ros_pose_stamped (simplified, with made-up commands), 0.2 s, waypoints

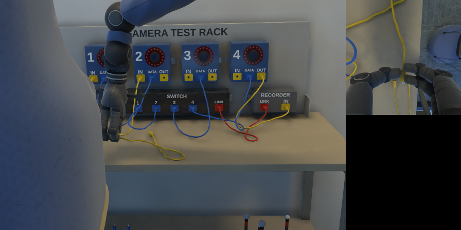R 658 -165 861, 1 13 -99, -98 22 2, 3, tips 0 -15 159, 15 9 160, -15 12 161. Camera -500 -284 1294, 95 -5 -30, -6 -100 -3
pose: {position: {x: 0.6581, y: -0.1645, z: 0.8614}, orientation: {x: -0.624, y: 0.779, z: 0.047, w: 0.044}}
gripper: {position: 0.0030}
thumb: {thumb_x: 0.0000, thumb_y: -0.0149, thumb_z: 0.1592}
index: {index_x: 0.0152, index_y: 0.0087, index_z: 0.1603}
middle: {middle_x: -0.0152, middle_y: 0.0125, middle_z: 0.1608}

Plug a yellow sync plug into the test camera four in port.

pose: {position: {x: 0.6399, y: -0.1873, z: 0.9131}, orientation: {x: -0.588, y: 0.807, z: 0.037, w: 0.049}}
gripper: {position: 0.0000}
thumb: {thumb_x: 0.0000, thumb_y: 0.0001, thumb_z: 0.1492}
index: {index_x: 0.0152, index_y: -0.0018, index_z: 0.1533}
middle: {middle_x: -0.0152, middle_y: -0.0015, middle_z: 0.1528}
